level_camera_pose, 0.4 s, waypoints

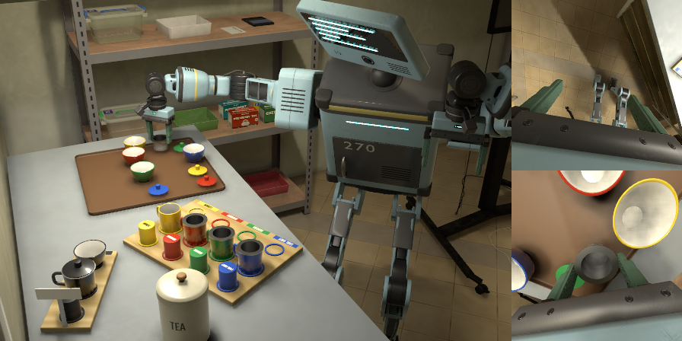R -351 838 1851, 0 100 0, -91 0 41, 67. L 457 597 1163, 0 100 0, -94 0 33, 110. Base. Camera 1654, 0 46 89, 100 0 0
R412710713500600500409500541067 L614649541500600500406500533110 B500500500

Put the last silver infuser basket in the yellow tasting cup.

R414700702499600500408500540057
